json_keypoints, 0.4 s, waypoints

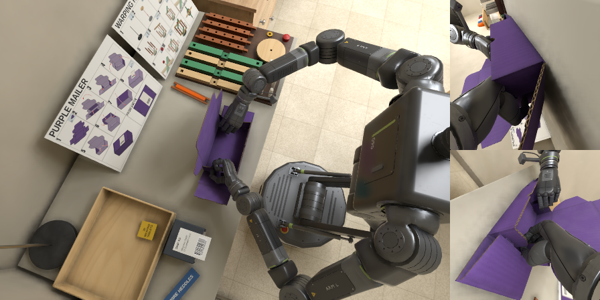R 507 -101 28, 35 5 -94, -3 100 4, 1, tips 17 48 117, 21 62 123, 4 64 123, -12 68 122, -28 70 109. L 528 102 45, 92 5 -40, -5 100 -1, 0, tips 17 -38 105, 19 -51 108, 7 -45 62, -10 -43 56, -22 -42 51. Base. Camera 400 316 999, 9 -30 -95, -95 -30 0
{"right": {"points": [464.9, -106.7, 140.3, 507.2, -111.0, 27.6, 506.6, -90.3, 28.4], "thumb": [17.3, 47.6, 116.9], "index": [20.5, 62.4, 123.4], "middle": [4.0, 64.4, 122.8], "ring": [-12.1, 68.0, 121.7], "little": [-27.9, 70.0, 109.1]}, "left": {"points": [418.5, 96.4, 92.8, 527.8, 112.1, 44.6, 528.9, 92.1, 44.8], "thumb": [16.5, -37.6, 105.1], "index": [19.1, -51.4, 108.1], "middle": [6.6, -45.4, 62.4], "ring": [-9.6, -42.9, 55.9], "little": [-21.9, -42.0, 50.5]}, "base": [0.0, 0.0, 0.000]}

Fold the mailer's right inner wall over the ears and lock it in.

{"right": {"points": [467.5, -115.5, 134.1, 509.4, -119.9, 21.3, 508.9, -99.9, 22.1], "thumb": [18.7, 62.7, 110.1], "index": [20.1, 44.4, 117.4], "middle": [4.0, 55.7, 120.9], "ring": [-12.1, 61.2, 121.7], "little": [-28.0, 62.8, 109.1]}, "left": {"points": [418.2, 98.6, 80.3, 528.7, 114.8, 35.3, 529.8, 94.8, 35.3], "thumb": [20.3, -57.1, 92.4], "index": [23.9, -32.9, 92.8], "middle": [6.6, -45.2, 62.9], "ring": [-9.7, -43.0, 55.8], "little": [-21.6, -42.0, 50.5]}, "base": [0.0, -0.1, 0.000]}
